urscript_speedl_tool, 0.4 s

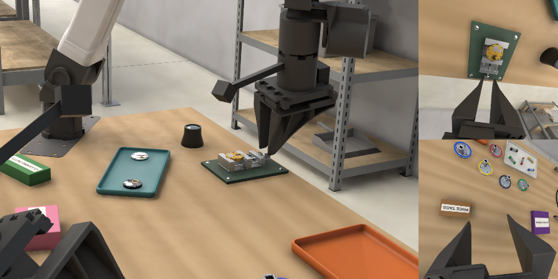R -71 284 426, 60 79 9, 68 -45 -59, 75. L 101 365 969, 4 99 16, -48 -12 87, 20. Camera 397, 1 35 94, 100 -4 0

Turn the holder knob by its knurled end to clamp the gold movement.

speedl(in_tool([0.000, 0.000, 0.000, 0.00, 0.00, 0.00]), a=5) # right
rq_move(0) # right
speedl(in_tool([-0.003, -0.018, 0.005, -0.60, -0.02, 0.08]), a=5) # left
rq_move(187) # left
